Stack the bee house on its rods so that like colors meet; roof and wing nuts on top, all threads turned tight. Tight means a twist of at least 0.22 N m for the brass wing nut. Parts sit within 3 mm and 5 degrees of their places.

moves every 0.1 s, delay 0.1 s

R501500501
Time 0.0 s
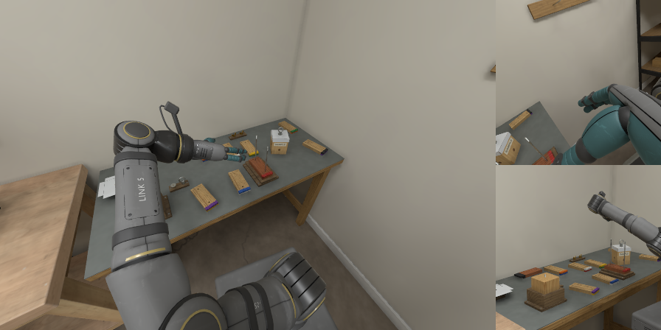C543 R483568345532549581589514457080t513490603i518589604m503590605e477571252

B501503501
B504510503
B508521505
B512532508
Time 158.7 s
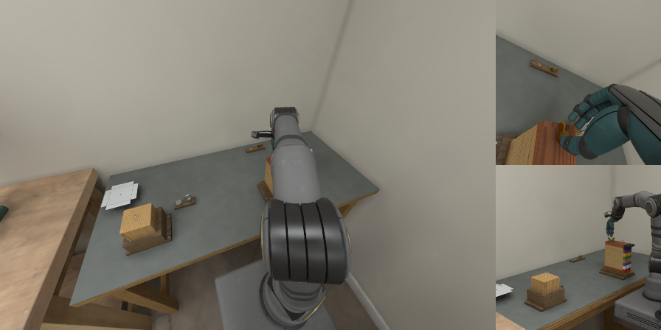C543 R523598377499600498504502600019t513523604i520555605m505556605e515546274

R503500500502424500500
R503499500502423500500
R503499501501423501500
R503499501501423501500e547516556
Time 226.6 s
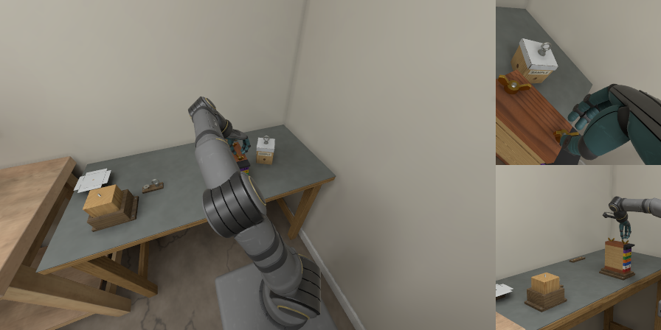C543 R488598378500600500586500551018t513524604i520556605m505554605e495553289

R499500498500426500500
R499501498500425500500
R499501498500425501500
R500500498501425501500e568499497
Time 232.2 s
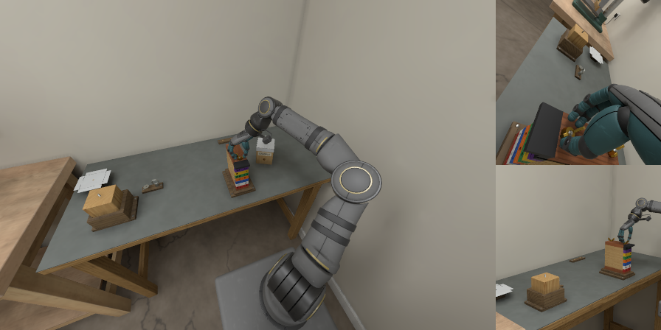C543 R488603376501600500405501532021t512523605i520556605m506556605e556565308

R498500500500570501500
R498500501500570501500
R498501502500570500500e428461444
R498503502500570500500m499498500
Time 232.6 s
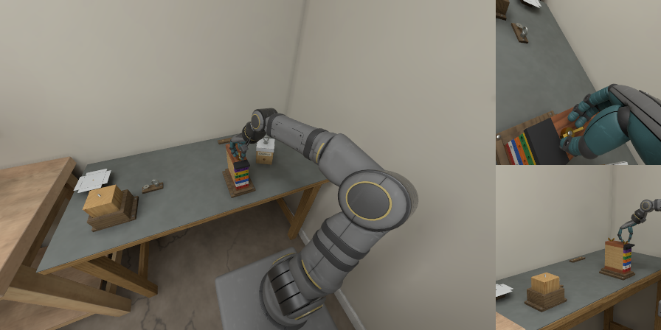C543 R488602376500600500445500583021t512522605i520556605m506557606e541549287

R498504503500570500500
R499504503500570500500t502501499
R500503504501570500500m500497499
R501501504501570500500
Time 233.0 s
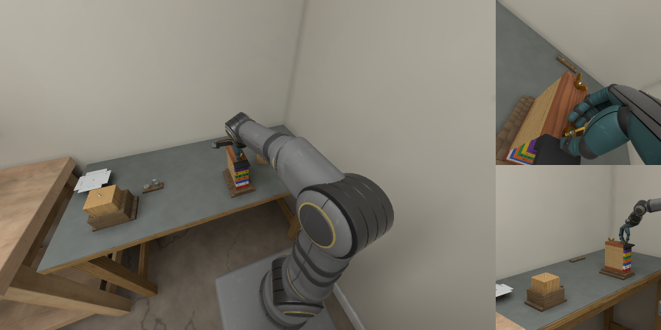C543 R487603377501600499516501599020t513523604i520556605m505556606e521546282

R501500503501570500500e425516512
R501499503501570500500t501501500
R501499502501570500500
R501500502501570500500e438540540
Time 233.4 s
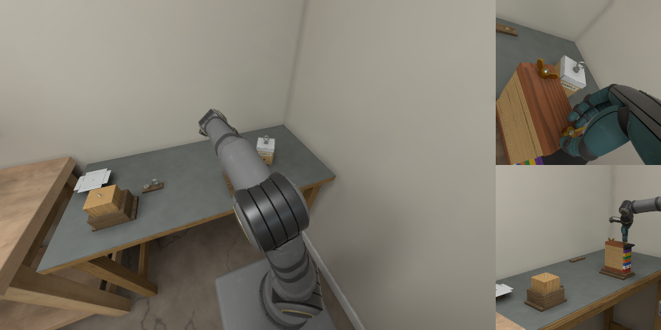C543 R488603378500600500579500561020t513522604i520556605m505556605e498552287

R501501501500558500500
R500502500500538500500t501502500
hold
hold
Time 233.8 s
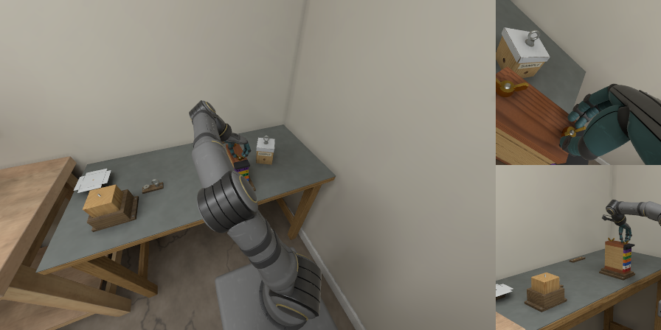C543 R488603378500600500599500514019t513523604i520556605m505556605e487561296

Rt500501501
hold
R501500500500498500500
R500500500500489500500
R500498500500479500500
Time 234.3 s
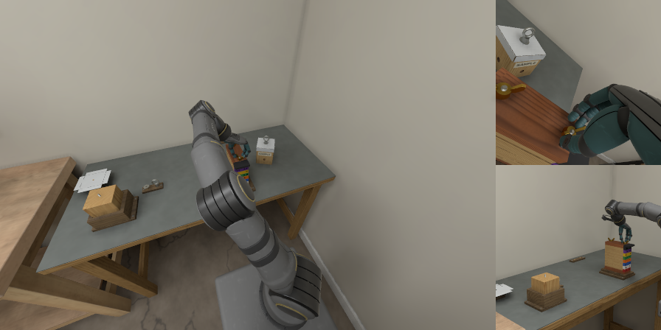C543 R488603378500600500599500516019t513524605i520556605m505555605e487561296

R500490500500473500500t499500499
R500482500500469500500t499499499
R500483500500459500500e538473475
R500489499500447500500t500499500m500501500e556469472
